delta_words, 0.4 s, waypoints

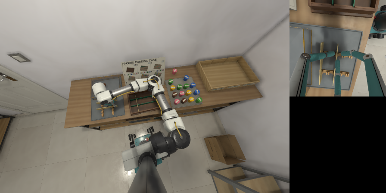R -295 878 301, 1 100 0, -22 0 -98, 22, tips 0 -17 199, 15 9 199, -15 8 199. Base. Camera 980, 0 92 40, 100 0 0

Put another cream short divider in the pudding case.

R left 66 down 11 near 13 ccw 20 open 1t500500500i500500500m500500500
